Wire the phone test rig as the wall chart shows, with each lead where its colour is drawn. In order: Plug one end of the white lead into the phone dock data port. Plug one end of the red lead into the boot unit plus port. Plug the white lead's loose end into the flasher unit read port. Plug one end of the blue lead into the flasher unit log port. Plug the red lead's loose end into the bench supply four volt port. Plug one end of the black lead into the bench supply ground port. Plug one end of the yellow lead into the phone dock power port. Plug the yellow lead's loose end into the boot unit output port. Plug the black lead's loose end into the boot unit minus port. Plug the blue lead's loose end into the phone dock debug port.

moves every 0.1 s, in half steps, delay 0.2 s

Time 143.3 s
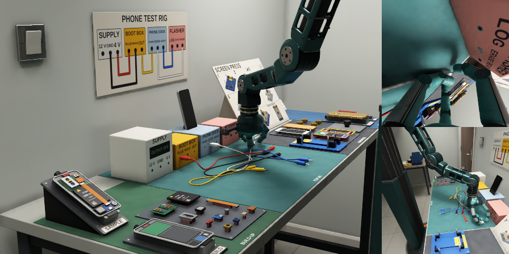C513 R554611683515575565517434573028t500512635i524514652m476514653e576529606

Rt500487503
Rt500490501
Rt500497497
Rt500506493
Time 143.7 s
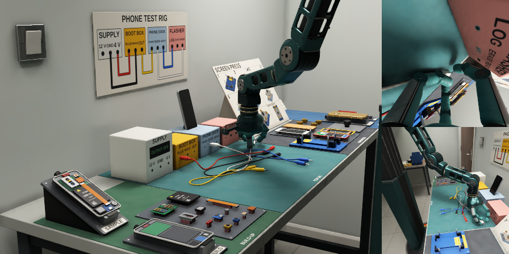C513 R554611684515575565517434573023t500505632i524514652m476514653e576529606

Rt500513491
Rt500517490
Rt500507502
Rt500497511
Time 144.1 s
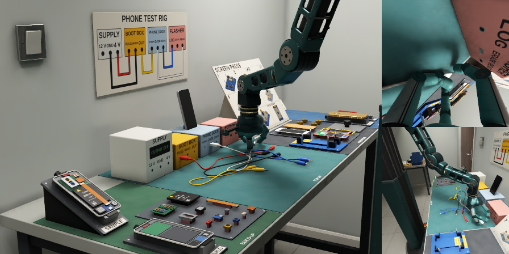C513 R554612683516575564517434573026t500509624i524514652m476514653e576529606

Rt500492513
Rt500494510
Rt500495507
Rt500494505
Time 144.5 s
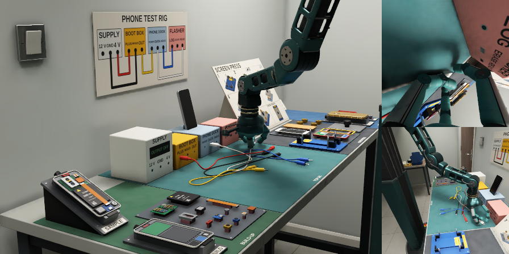C513 R554612684516575565517434573029t500514631i524514652m476514653e576529607

Rt500493503
Rt500493500
Rt500491502
Rt500490502
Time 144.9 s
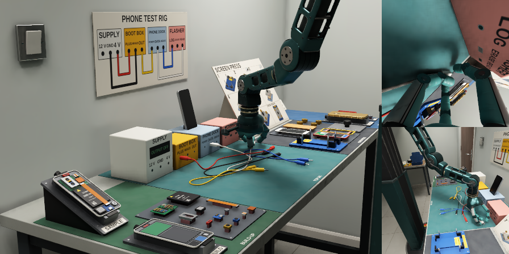C513 R554611684515575565517434573027t500511634i524514652m476514653e576529606

Rt500492501
Rt500496499
Rt500503494
Rt500508491
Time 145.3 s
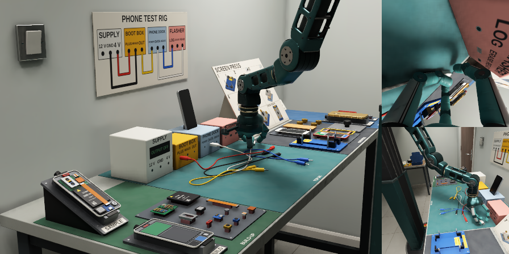C513 R554611683515575564517434573023t500505631i524514652m476514653e576529606

Rt500512490
Rt500509497
Rt500501508
Rt500495512
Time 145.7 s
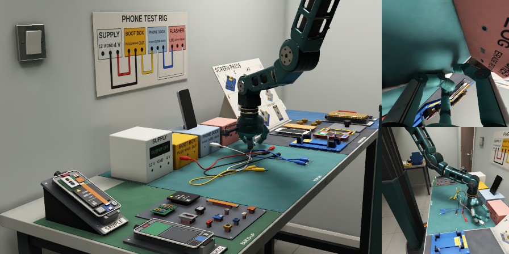C513 R554612684516575564517434573028t500513622i524514652m476514653e576529606

Rt500494511
Rt500496507
Rt500495506
Rt500494504
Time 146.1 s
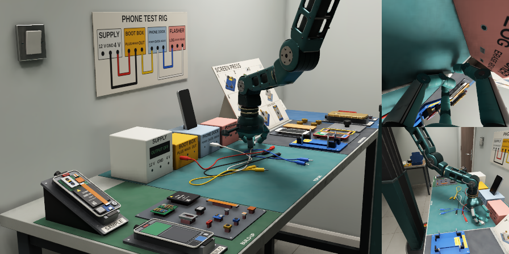C513 R554611684516575565517434573028t500512631i524514652m476514653e576529606

Rt500494502
Rt500496500
Rt500498497
Rt500498497
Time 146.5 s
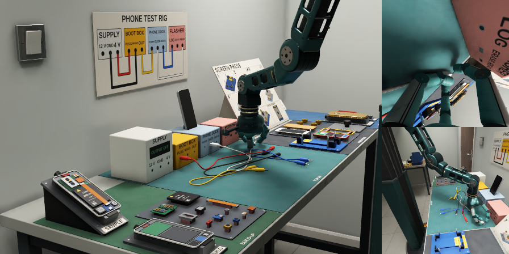C513 R554611684515575565517434573026t500509634i524514652m476514653e576529606

Rt500498497
Rt500500496
Rt500502494
R502504500502500500500t500503494
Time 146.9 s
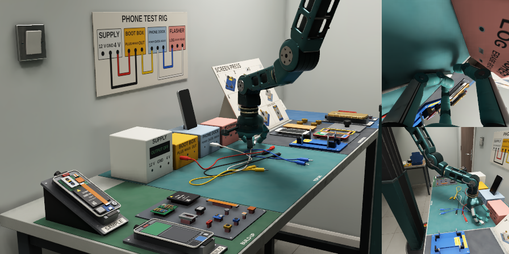C513 R554611684515575564517434573026t500509629i524514652m476514653e576529606

Rt500504497
R500502498t500503502
Rt500501507
Rt500498509
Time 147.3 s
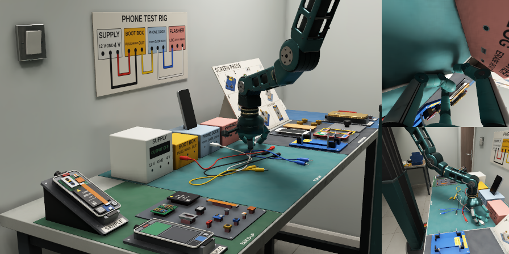C513 R554612683516574565517433572028t500512622i524514652m476514653e576529606

Rt500496510
Rt500494510
Rt500493508i488493500m512493500
Rt500492506i489494501m511493501
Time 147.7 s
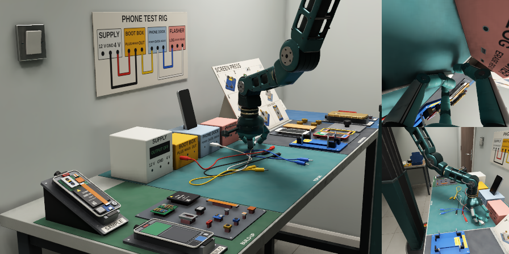C513 R554612683516574565517433572028t500512631i524514652m476514653e576529606

Rt500493503i488493500m512493499
Rt500497499i490494499m514492497
Rt500502495i486492496m515491496
Rt500503494i484491494m516491495
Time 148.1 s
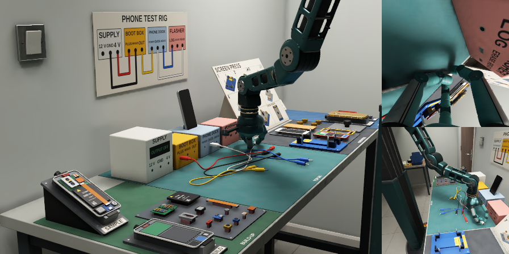C513 R554611683515574565517433572012t500506637i515509654m483510655e576529606

Rt500505493
Rt500505492i484491493m515491493
Rt500503500
hold
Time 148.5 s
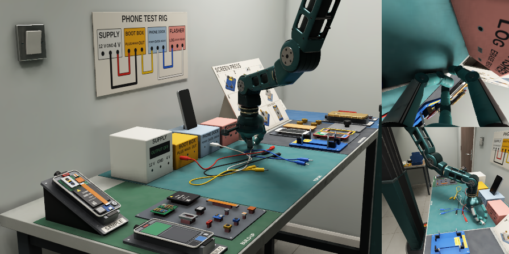C513 R554611683515574566517433572012t500509630i514508656m485509657e576529606

hold
hold
R504496502
R506480500
R504468502500500500500
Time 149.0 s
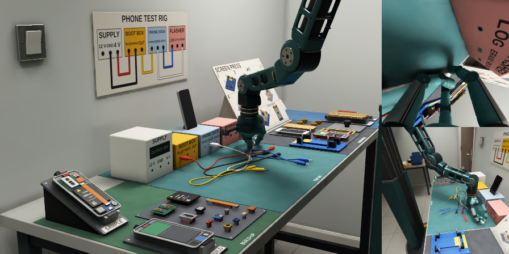C513 R554611683515574566517432572013t500512630i513508656m485509657e576529605

R504468498
R502478498
hold
hold
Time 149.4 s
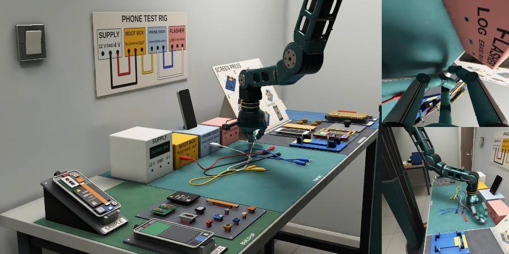C513 R555606683515574565517433572013t500513630i513508656m485509657e578531603

hold
hold
hold
Rt500509490
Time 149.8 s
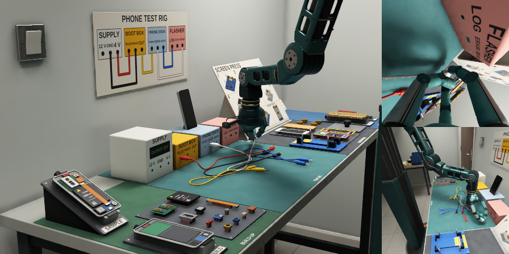C513 R555605683515574565517433572013t500512630i513508656m485509657e578531602

Rt500516481
Rt500514482
Rt500508486
Rt500503492
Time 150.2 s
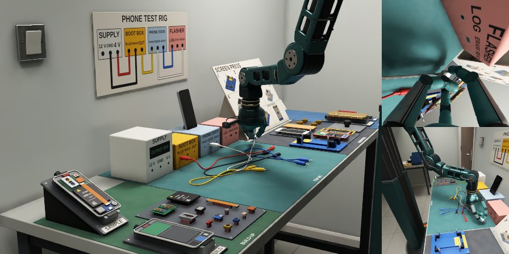C513 R555605683515574565517433572019t500521620i513508656m485509657e578531602

hold
Rt500500498
hold
hold
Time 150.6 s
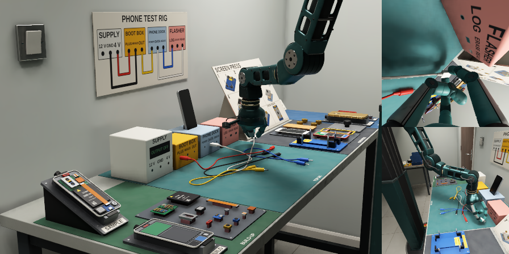C513 R555605683515574565517433572025t500529605i513508656m485509657e578531602

hold
R502498498498490500500
R504494498496480500500
R506492496492470501500
R506490496490462501500
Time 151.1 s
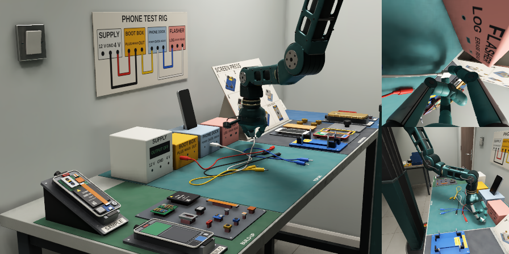C513 R555604683512575565514434573025t500529605i513508656m485509657e579531602

R506492496492454499500
R502492498492452499500
R498494502492450499500
R496496504494450498500
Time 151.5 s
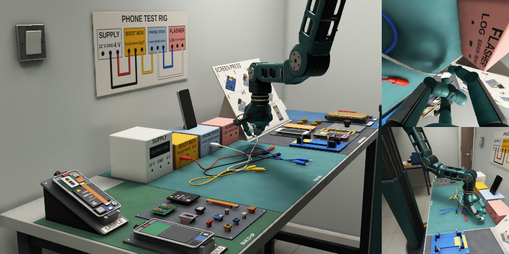C513 R555603682494579562491438578025t500529605i513508656m485509657e582532601

R494498504496450498500
R492500503496450498500
R490500505496448498500
R490502507496450500500
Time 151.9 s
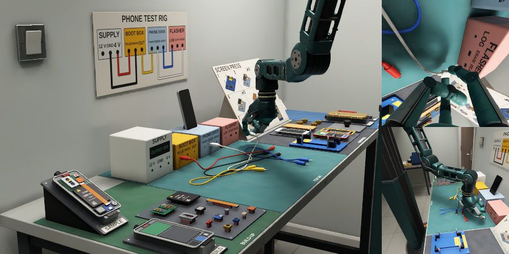C513 R554602682473581552463442572024t500529605i513508656m485509657e583531603

R487504509496454500500
R483506511496460500500
R477510514498472500500
R473512516498486500500
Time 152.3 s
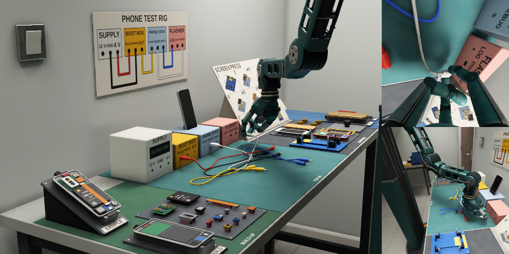C513 R551603683457583537440444556025t500529605i514508657m485508657e583528610

R481508510
hold
hold
hold
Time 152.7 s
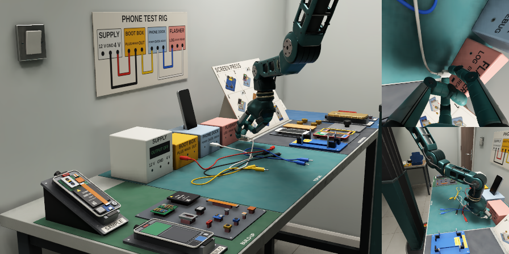C513 R547605686454583531435444551024t500529605i514508657m485508657e580524617

R505498512502496498500
R508496523504492496500
R506494528504492496500
R502496522504494498500
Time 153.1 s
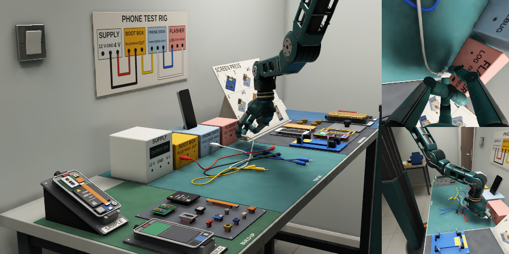C513 R547604687454583531433444549025t500529605i514508657m485508657e580524618

R497498516
R493500509
R488498507
R488498505500500498500
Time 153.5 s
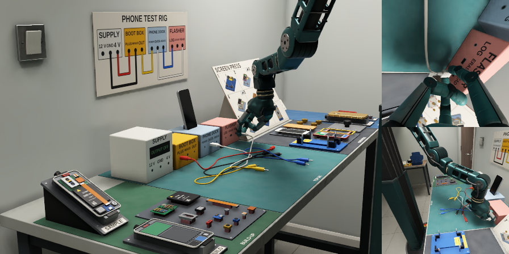C513 R547604691454583531431444546024t500529605i514508657m485508657e579521622

R492500505
hold
hold
hold
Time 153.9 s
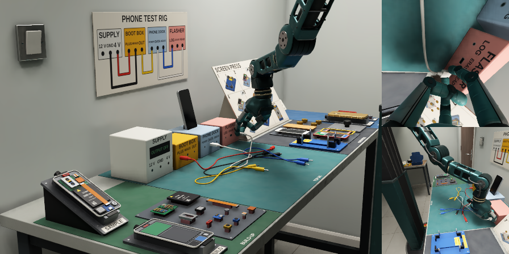C513 R546604692455584531430445546024t500529605i514508657m486508656e578519624

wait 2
R494498504
R488498507
R485498509
R485500509
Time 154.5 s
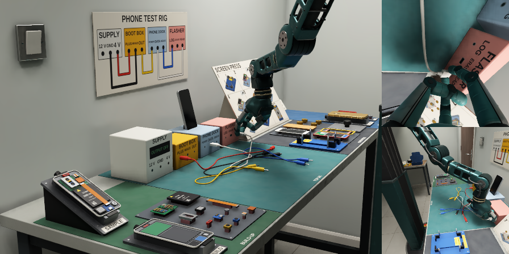C513 R546604692455584531430445546024t500529605i514508657m486508656e578519624

hold
R490500507
R492498505
hold
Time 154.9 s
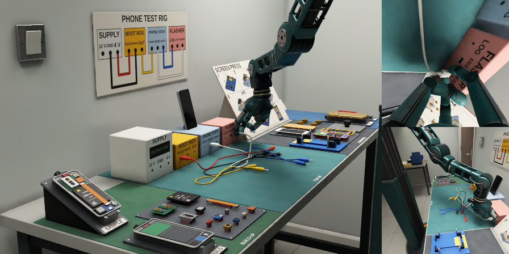C513 R546604692455584531430446546024t500529605i514508657m486508656e577517626

hold
hold
R487500509
R483500511
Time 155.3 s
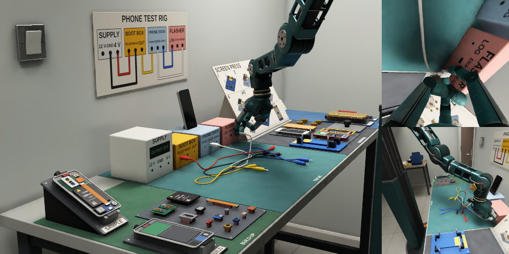C513 R546603692455584531430445546024t500529605i514508657m486508656e577518625

R483498511
Rt500500501
Rt500500502
R485500509
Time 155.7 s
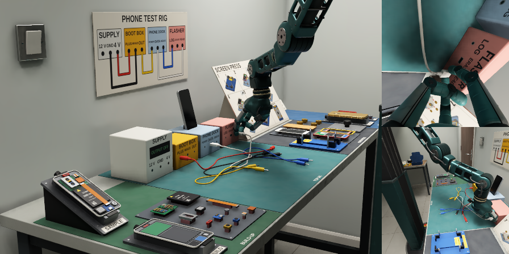C513 R545603692455584531430446546024t500529605i514508656m486508656e576517627

hold
hold
R490498507
R494498504
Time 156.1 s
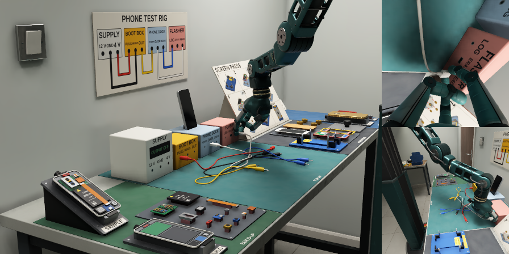C513 R545603692455584531430446546024t500529607i513508656m486508656e576517627

R494500504
hold
hold
hold
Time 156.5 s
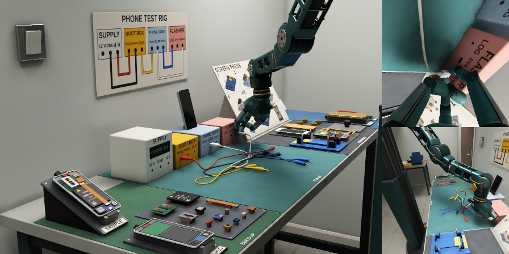C513 R545603692455584531430445546024t500529607i514508656m486508656e577518626

R496500502
R500500500
hold
hold
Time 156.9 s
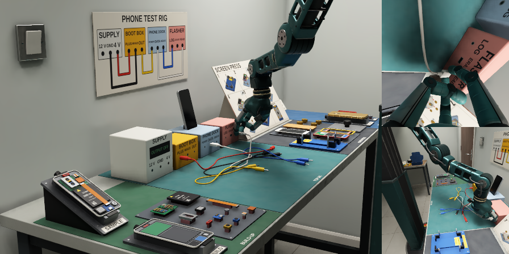C513 R545603692455584531430445546024t500529607i514508657m486508656e577518625

hold
Ri503502500m497502500
Ri504503500m495503500
Ri505503500m495503500
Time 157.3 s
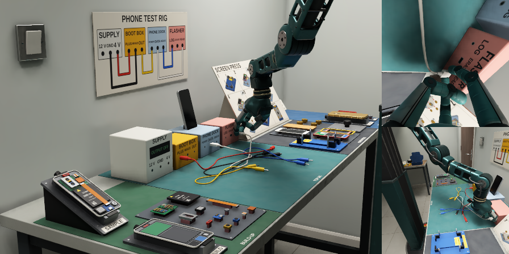C513 R546603692455583531430445546024t500529607i514508657m486508656e577519625

hold
Ri501501501m501499500
Ri500500502m503498500
Ri498499502
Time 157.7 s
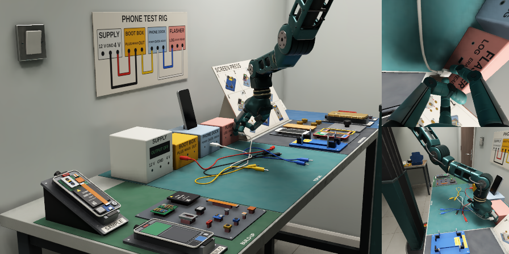C513 R545603692455583531430445546030t500529607i517510656m481511656e577519625

Ri497498501
Ri496498500
Ri496498499
Ri496498497
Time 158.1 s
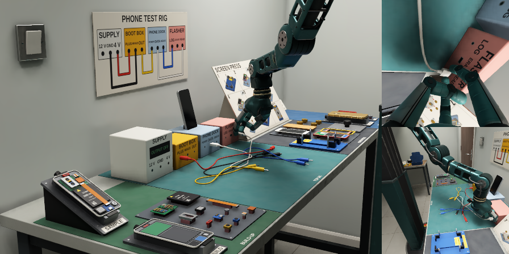C513 R546603692455583531430445546028t500529607i516509658m484509656e577519625

Ri498499497m501499500
Ri501501497
Ri501501497m502499500
Rm503498500
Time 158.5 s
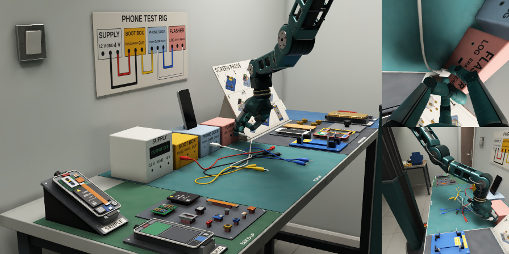C513 R545603692455583531430445546027t500529607i515508657m483510657e577519625

R502500498i499500500
R510504493500498502500i498499503
R521512488500496506500i493496501m501500499
R527514486502496506500i490494500m500500498
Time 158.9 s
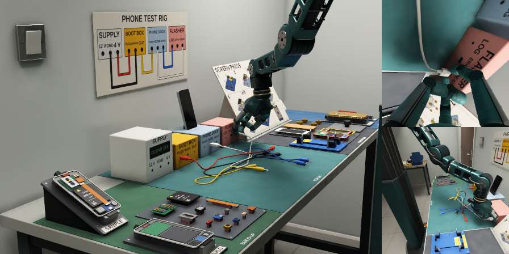C513 R546603692455583532430445546027t500529607i517510655m485509657e577519625

R527512486502496506500m499501498
R517508491m499501498
R506504498i495497497
hold
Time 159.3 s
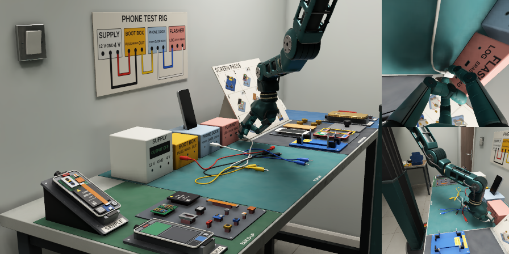C513 R550606690451581531431442543026t500529607i513508658m483510656e581522621

hold
R500500500500498500500i503501498m505497497
Ri509505499m512493496
Ri511506499
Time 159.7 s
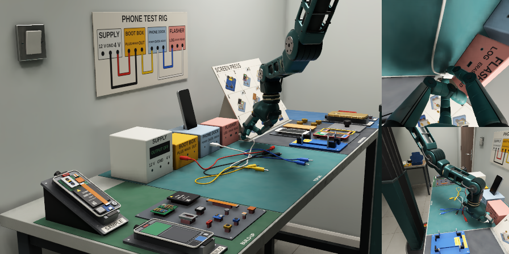C513 R551606689450581531431441543026t500529607i512507657m482511655e582522620

Ri507504498m509495497
Ri499499497
Ri497498496m501499499
Ri498498497
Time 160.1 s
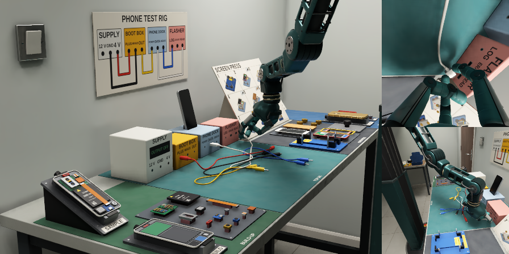C513 R551606689450581530431441542027t500529607i523513656m491505652e582522620

hold
hold
R504498496500510498500
R509498491500522496500
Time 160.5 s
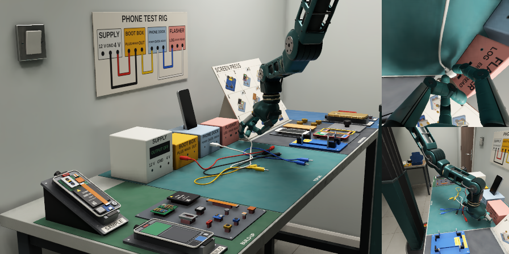C513 R551606689450581530431441542026t500529607i522513653m491505652e582522620

R515498485502534496500
R519498481502542496500
R520500478500548494500
R519500481500552494500
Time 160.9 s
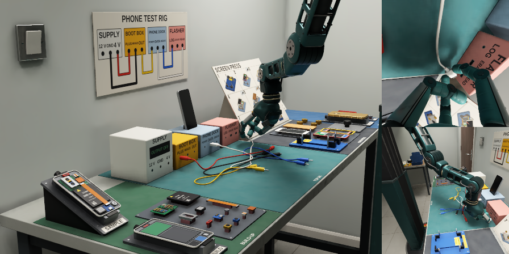C513 R553606688456582538436442552027t500529607i522513652m491505652e582525615

R515502481500552494500
R511506483498552494500
R509506485498552494500
R509506485498552494500
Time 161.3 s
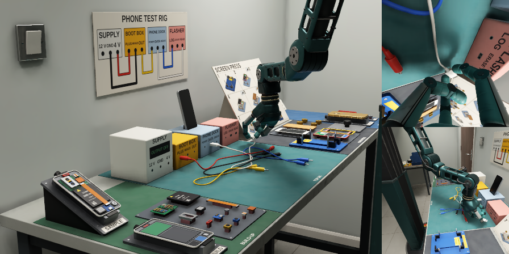C513 R558606684476583550457445571027t500529607i522513652m491505652e583529607

R507506487498548496500
R507506491496542496500
R504512494496530498500
R502516496496520498500
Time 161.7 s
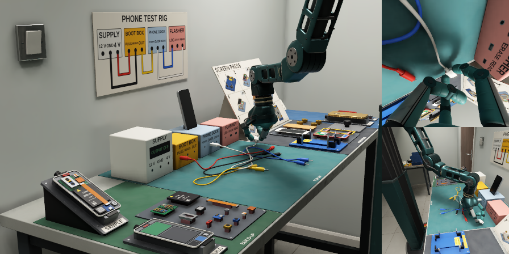C513 R560607681499585553484447584027t500529607i522513652m491505652e581529606

R502512498496510500500
hold
R500500498500500500500
hold
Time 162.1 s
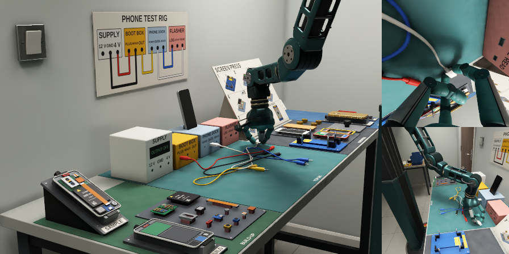C513 R561610680509586550498450587027t500529607i522513652m491505652e579528609

R500500500
hold
Ri491495500m492504500
Ri490494502m490506499
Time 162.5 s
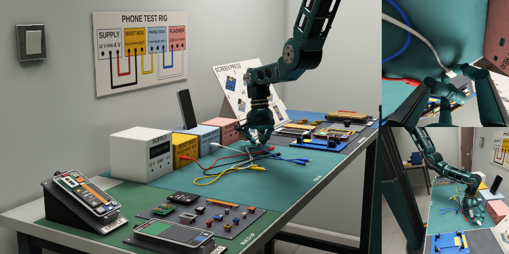C513 R561610680509586550498450587027t500529607i522513652m491505652e579528609

Ri491495501m490506499
Ri493496500m490506498
Rm497502500
Ri496497500m503498501
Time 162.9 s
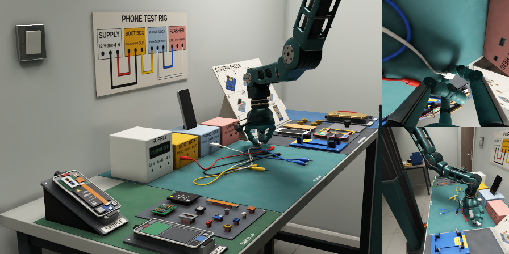C513 R561610680509586550498450587028t500529607i515509655m482510651e579528609

Rm506497502
Rm505497501
Rm503498500
hold
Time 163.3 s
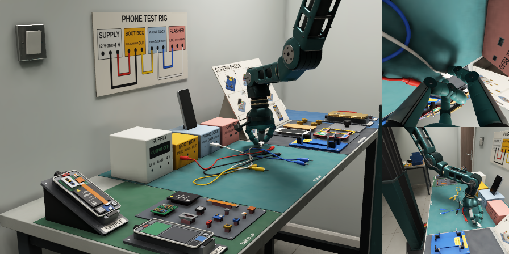C513 R561610680509586550498450586026t500529607i512507655m481511652e579528609

hold
Rt500489523i511506501m493504501
Rt500477534i510506499
Rt500477531i510506499
Rt500486515i511506499m497502500
